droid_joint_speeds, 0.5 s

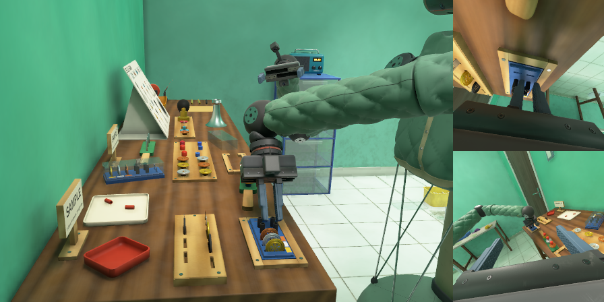R joints 37 47 -22 138 -98 43 11, 595 -92 260, 38 92 -7, 90 -39 -19, 110. L joints 110 52 -120 109 -105 100 -38, 744 411 34, 3 57 -82, -100 4 0, 18. Torso joints 482. Base. Camera 962 1151 383, -16 -95 -27, -99 16 2

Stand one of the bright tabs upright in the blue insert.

[0.00, 0.00, 0.00, 0.00, 0.00, 0.00, 0.00, 0.00, 0.03, -0.10, 0.10, -0.19, 0.17, -0.04, -0.12, 0.84, -0.001, 0.000, 0.000, 0.000]
